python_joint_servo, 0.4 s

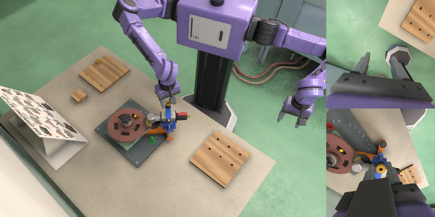R joints 119 18 65 88 91 93 -17, 509 -37 1011, 0 0 -100, -76 65 0, 37. L joints 117 93 77 113 -39 -130 -112, 401 451 1022, 0 0 -100, 1 -100 0, 59. Torso joints 737. Base. Camera 1121 276 1965, -50 -28 -82, -43 90 -4
right.servo_j([2.076, 0.315, 1.135, 1.535, 1.586, 1.617, -0.293])
right.gripper.move(0.037)
left.servo_j([2.041, 1.621, 1.339, 1.968, -0.682, -2.262, -1.958])
left.gripper.move(0.059)
torso.move(0.737)
base.move(0.000, 0.000, 0.000)

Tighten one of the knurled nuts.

right.servo_j([2.070, 0.319, 1.142, 1.537, 1.576, 1.619, -1.334])
